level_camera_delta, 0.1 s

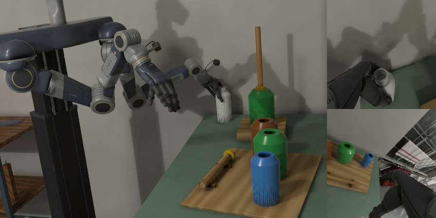R -44 373 1329, 0 100 0, 72 0 -70, 96, tips 15 -12 123, 21 106 124, 4 106 125, -13 107 122, -28 104 102. L 228 571 2050, 43 89 -13, -29 0 -96, 68, tips 15 -3 124, 21 -86 125, 4 -85 125, -12 -85 121, -28 -86 109. Base. Camera 1491, -3 28 96, 99 11 0

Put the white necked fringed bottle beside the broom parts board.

R500500500500500500500 L500500500500500500485t500493500i500502500m500501499r500503500l500503500 B500500500
